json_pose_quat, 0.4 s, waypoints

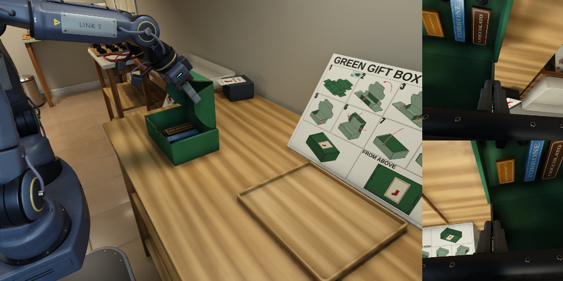R 534 -106 189, 52 -3 -85, 7 100 0, 2. L 535 100 188, 52 4 -86, -8 100 0, 2. Base. Camera 233 -760 478, 40 76 -52, 87 -50 -6
{"right": {"position": [0.534, -0.106, 0.189], "rotation": [0.270, 0.033, 0.962, -0.008], "gripper": 0.002}, "left": {"position": [0.535, 0.100, 0.188], "rotation": [0.268, -0.036, 0.963, 0.011], "gripper": 0.002}, "base": [0.000, 0.000, 0.000]}

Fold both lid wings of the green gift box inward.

{"right": {"position": [0.500, -0.105, 0.161], "rotation": [0.428, 0.050, 0.903, -0.005], "gripper": 0.000}, "left": {"position": [0.500, 0.097, 0.162], "rotation": [0.425, -0.049, 0.904, 0.003], "gripper": 0.000}}
